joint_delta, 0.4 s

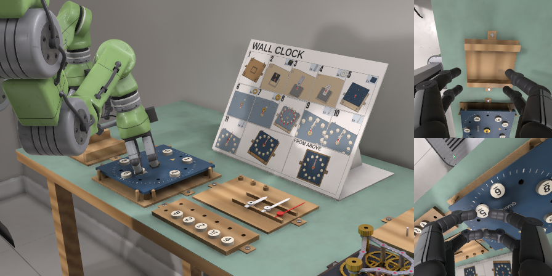R joints -39 -9 23 89 126 123 116, 399 -1 49, 16 -11 -98, 54 84 -1, 17, tips 19 -17 131, 18 16 132, -18 6 128, -18 -7 128. L joints 17 4 2 108 116 152 -81, 426 306 94, 0 0 -100, 100 0 0, 80, tips 18 48 147, 18 -48 147, -18 -48 146, -18 48 146. Torso joints 823. Base. Camera -297 -1075 588, 59 73 -35, 76 -64 -6

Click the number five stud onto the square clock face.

R501501492499511485509485t500503498i500494497m500504502r500496502 L500500500500500500500501t500500500i500500500m500500500r500500500 B500500500
